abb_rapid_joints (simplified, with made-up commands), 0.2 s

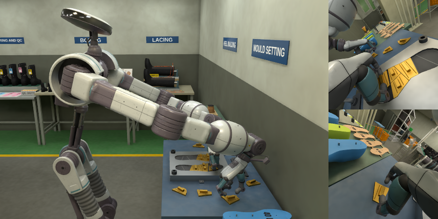R joints 87 30 -97 56 92 -106 -171, 718 -312 845, -1 0 -100, -95 -32 1, 26, tips 24 26 134, 25 90 135, 9 54 93. L joints 71 26 -76 83 87 -53 -44, 677 -75 857, 3 -4 -100, -1 100 -4, 16, tips 25 -32 133, 26 -83 135, 8 -56 79. Torso joints 540. Base. Camera 439 -1426 1547, -2 97 -26, 100 1 -1
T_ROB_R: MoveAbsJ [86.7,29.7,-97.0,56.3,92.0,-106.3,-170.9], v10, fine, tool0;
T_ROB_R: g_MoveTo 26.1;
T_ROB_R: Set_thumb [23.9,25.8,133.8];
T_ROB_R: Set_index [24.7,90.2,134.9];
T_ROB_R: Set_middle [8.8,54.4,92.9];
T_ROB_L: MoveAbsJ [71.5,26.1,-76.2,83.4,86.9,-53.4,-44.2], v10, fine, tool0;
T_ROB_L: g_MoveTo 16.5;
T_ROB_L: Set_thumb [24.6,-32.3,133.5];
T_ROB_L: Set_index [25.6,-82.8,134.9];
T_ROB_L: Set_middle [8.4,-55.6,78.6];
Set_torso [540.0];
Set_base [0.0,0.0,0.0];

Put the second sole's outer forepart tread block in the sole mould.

T_ROB_R: Set_thumb [24.0,25.9,133.9];
T_ROB_R: Set_index [24.5,90.0,134.8];
T_ROB_R: Set_middle [8.8,53.7,92.9];
T_ROB_L: MoveAbsJ [71.4,26.1,-76.3,84.0,86.3,-53.2,-43.3], v30, fine, tool0;
T_ROB_L: g_MoveTo 1.5;
T_ROB_L: Set_thumb [25.7,-48.2,126.5];
T_ROB_L: Set_index [28.4,-66.9,127.1];
T_ROB_L: Set_middle [8.4,-55.6,78.5];
Set_base [-0.1,0.1,0.0];
